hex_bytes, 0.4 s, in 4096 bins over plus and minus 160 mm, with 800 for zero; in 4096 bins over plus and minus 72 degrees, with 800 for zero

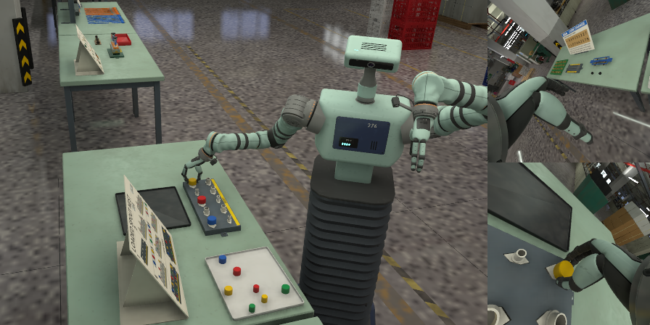R -171 1012 1851, 1 100 -1, -100 1 7, 27, tips 11 20 104, 18 59 105, 4 59 105. L 482 572 1211, 0 100 0, 20 0 98, 81, tips 13 10 103, 18 -89 104, 3 -90 105. Base. Camera 1056, 2 44 90, 100 -4 0

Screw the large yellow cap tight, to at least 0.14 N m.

8018058047F47FCB58DC98127F88088008008008008008008047F7801800800800000800800800800800800800800800800800800
